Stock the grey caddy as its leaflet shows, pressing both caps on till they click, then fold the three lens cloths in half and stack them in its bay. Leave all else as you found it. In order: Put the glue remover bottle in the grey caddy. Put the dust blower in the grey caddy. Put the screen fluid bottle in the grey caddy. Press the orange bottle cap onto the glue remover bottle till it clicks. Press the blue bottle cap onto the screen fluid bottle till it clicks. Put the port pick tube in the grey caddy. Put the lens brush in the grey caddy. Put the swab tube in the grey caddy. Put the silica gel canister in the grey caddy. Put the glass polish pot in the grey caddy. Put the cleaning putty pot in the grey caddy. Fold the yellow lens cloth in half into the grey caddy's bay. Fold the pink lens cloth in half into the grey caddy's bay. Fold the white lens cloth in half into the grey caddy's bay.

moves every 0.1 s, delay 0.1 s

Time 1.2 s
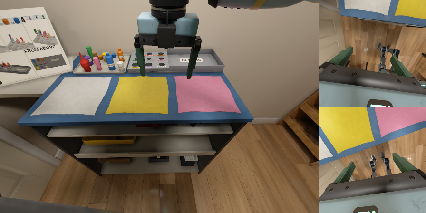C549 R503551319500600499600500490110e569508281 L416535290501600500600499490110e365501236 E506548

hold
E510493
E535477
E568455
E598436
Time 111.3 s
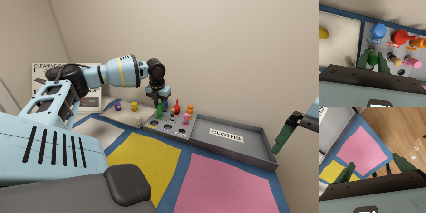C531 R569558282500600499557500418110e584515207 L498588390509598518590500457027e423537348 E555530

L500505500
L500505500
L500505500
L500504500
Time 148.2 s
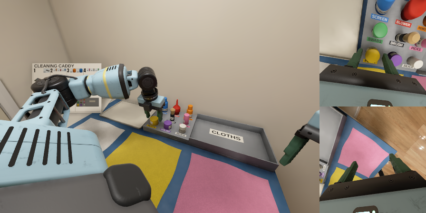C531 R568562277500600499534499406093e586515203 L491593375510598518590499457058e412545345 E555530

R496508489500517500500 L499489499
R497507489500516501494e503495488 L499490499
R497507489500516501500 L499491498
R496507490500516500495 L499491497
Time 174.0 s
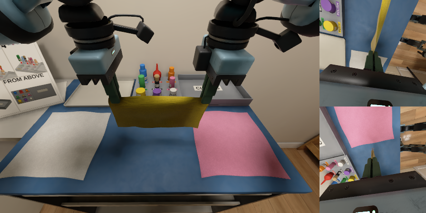C546 R526555304500600500499500400002e598508277 L472556306500600500499500400002e399517283 E500545

hold
hold
B500498500
B500495500
B500490500
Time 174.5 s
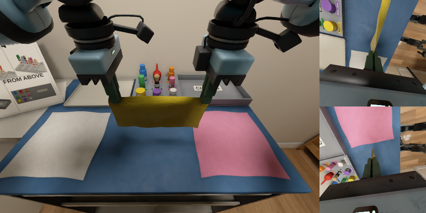C546 R526555304500600500499500400002e598508277 L472556306500600500499500400002e399517283 E500545

B500485499
B500481499
B500477499
B500474500
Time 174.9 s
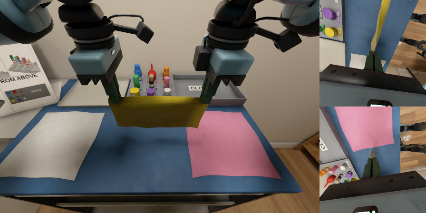C546 R526555304500600500499500400002e597508277 L472556306500600500499500400002e398517283 E500545

B500470500
B500468499
B500466499
B500464499
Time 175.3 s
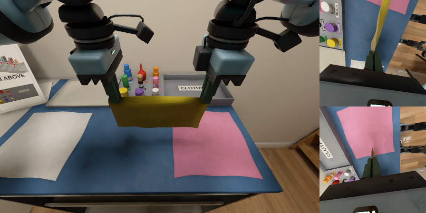C546 R526555304500600500499500400002e596508277 L472556306500600500499500400002e397517283 E500545

B500463499
B500463499
B500464499
B500465499
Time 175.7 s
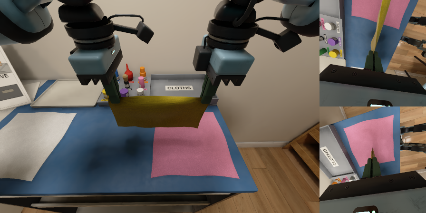C546 R526555304500600500499500400002e596508277 L472555306500600500499500400002e397517283 E500545

B500466499
B500468499
B500470500
B500474500
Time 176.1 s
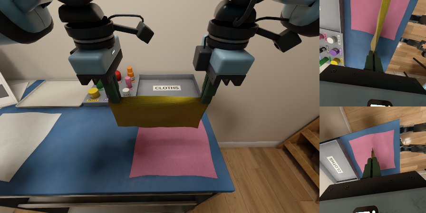C546 R526555304500600500499500400002e596508277 L472555306500600500499500400002e397517283 E500545

B500477499
B500481499
B500486500
B500491500
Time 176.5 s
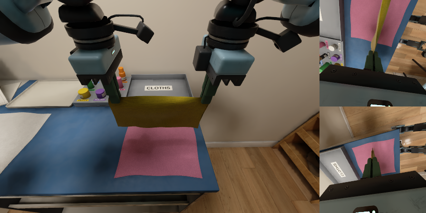C546 R526555304500600500499500400002e597508277 L472555306500600500499500400002e398517283 E500545

B500495500
hold
hold
hold
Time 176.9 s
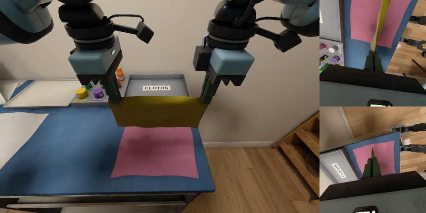C546 R526555304500600500499500400002e598508277 L472555306500600500499500400002e399517283 E500545

R500500503 L500500502
R500500506501500500500 L500500506501500500500
R500500511502500500500 L499500511502500500500
R499500516504500500500 L499500516503500500500
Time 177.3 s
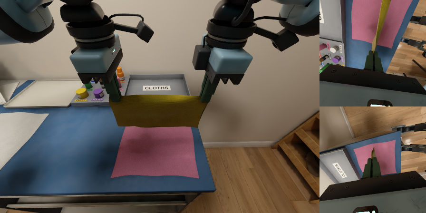C546 R526555306500600501499501400002e598508278 L472555308500600501499501400002e399517283 E500545

R498500522505500500500 L499500522505500500500
R498500528506500500500 L498500527506500500500
R498500531506500500500 L498499530506500500500
R498500533507500500500 L498499532507499500500e505499502
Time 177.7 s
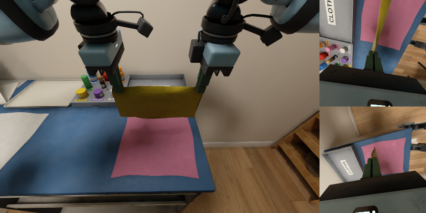C546 R526555316500600508499508400002e595509279 L471556318500600508499508400002e401518284 E500545

R498500534507499500500 L498499533508499500500e506498502
R499499534507499500500 L498499533508500500500e506500503
R498499534508500500500 L498500534507500500500e506501503
R498499535508500500500 L498500534507500500500
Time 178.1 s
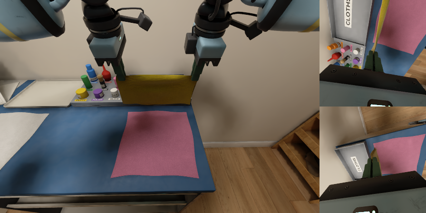C546 R525555332500598518500518402002e591511282 L470555333500598519500519402002e403518285 E500545

R499501534507500500500 L498500533507500500500
R499501534507500500500e488503506 L499500533507500500500
R499501534508500500500e488501505 L499501533507500500500
R499501534508500500500 L499502534508499500500
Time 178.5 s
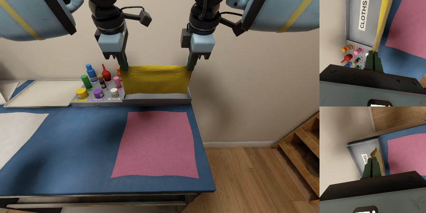C546 R524555347500596528500528404002e586512285 L470556347500596528500528404002e407519287 E500545

R499503534507500500500 L499502534508499500500
R499504534507500500500 L499503534507500500500
R499504534508500500500 L500504534507500500500e512503504
R500504534508500500500 L500504534508500500500
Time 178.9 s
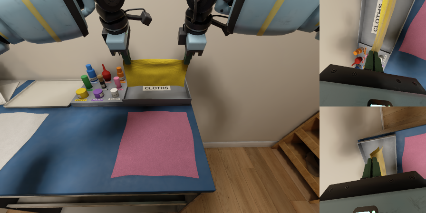C546 R524556362500592538500538408002e580514288 L469557362500593538500538407002e412522290 E500545

R500504533507500500500 L500503534508500500500
R500504533507500500500 L500504533508500500500
R500504531507500500500 L500504531507500500500
R500503528507500500500 L500503528506500500500
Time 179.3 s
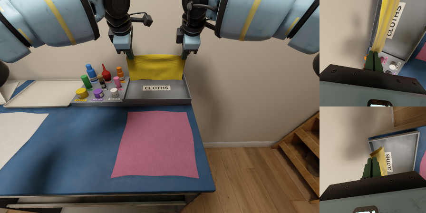C546 R524558376500588547500547412002e573518291 L469559377500588548500548412002e419524292 E500545

R500503523505500500500 L500503523505500500500
R500502518504500500500 L500502518505500500500
R500501511503500500500 L500501512
R500500507502500500500 L500500507502500500500
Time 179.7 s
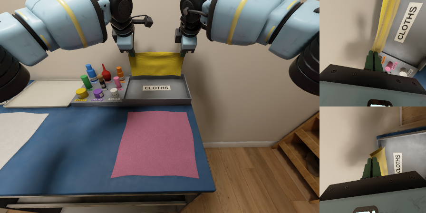C546 R524560386500585553500553415002e567522293 L469560386500584554500554416002e425527294 E500545

R500500503 L500500503
hold
hold
hold
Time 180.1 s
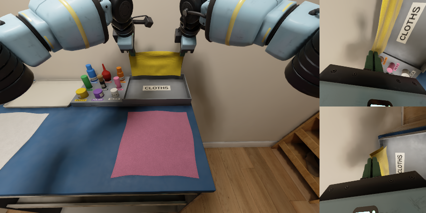C546 R524560387500584554500554416002e566523293 L469560387500584554500554416002e426527294 E500545

hold
hold
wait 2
R500502500 L500502500
R500505500 L500504500
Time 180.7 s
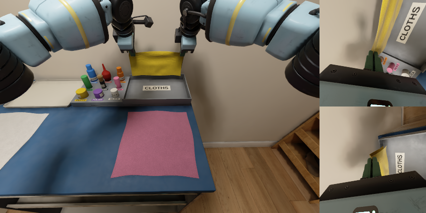C546 R524560387500584554500554416002e566523293 L469560387500584554500554416002e426527294 E500545

R501509500 L500509500
R501512499 L500513499e495503500
R500515498501500500500 L500515498e494503500
R500516497 L500515497
